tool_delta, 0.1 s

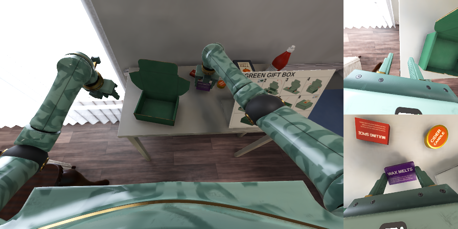R 175 534 493, 4 99 13, 98 -1 -22, 74. L -267 460 360, 4 96 26, 98 2 -20, 41. Base. Camera 582, 0 87 50, 100 0 0

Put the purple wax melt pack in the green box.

R500500499500500500498 L500500500 B500500500
